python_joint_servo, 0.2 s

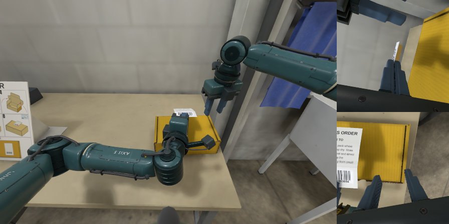R joints 98 38 -86 92 94 -94 37, 508 -163 178, 9 5 -99, 31 -95 -2, 42. L joints 64 16 -89 119 -18 -87 -5, 480 -55 171, 96 -26 -12, -13 -1 -99, 0. Torso joints 326. Base. Head 0 37. Camera 116 0 468, 80 0 -60, 0 -100 0
right.servo_j([1.706, 0.663, -1.494, 1.613, 1.640, -1.634, 0.640])
right.gripper.move(0.042)
left.servo_j([1.117, 0.280, -1.549, 2.083, -0.308, -1.523, -0.080])
left.gripper.move(0.000)
torso.move(0.326)
base.move(0.000, 0.000, 0.000)
head.move(0.002, 0.647)

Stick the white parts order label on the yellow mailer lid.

right.servo_j([1.696, 0.462, -1.507, 1.381, 1.628, -1.650, 0.771])
left.servo_j([1.080, 0.204, -1.571, 2.008, -0.334, -1.526, -0.066])
